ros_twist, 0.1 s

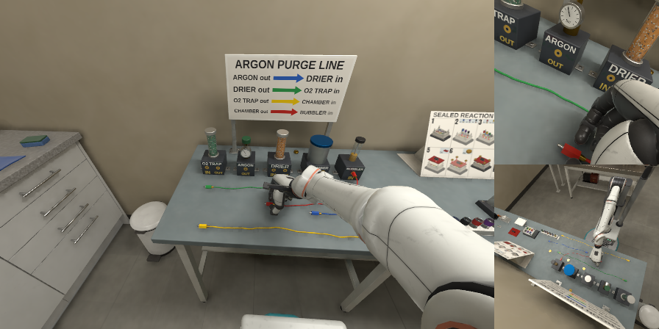R 520 93 855, -1 25 -97, 100 1 0, 11, tips 24 42 155, 25 88 157, 9 62 105, -14 57 94, -31 55 85. Base. Camera 27 161 1441, 79 4 -62, 6 -100 0

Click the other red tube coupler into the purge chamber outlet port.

twist: {linear: {x: 0.007, y: 0.002, z: -0.011}, angular: {x: 0.00, y: 0.00, z: 0.00}}
gripper: {position: 0.006}
thumb: {thumb_x: 0.005, thumb_y: 0.015, thumb_z: 0.001}
index: {index_x: 0.000, index_y: -0.015, index_z: 0.001}
middle: {middle_x: 0.000, middle_y: 0.000, middle_z: 0.000}
ring: {ring_x: 0.000, ring_y: 0.000, ring_z: 0.000}
little: {little_x: 0.000, little_y: 0.000, little_z: 0.000}
cmd_vel: {linear: {x: 0.000, y: 0.000}, angular: {z: 0.00}}
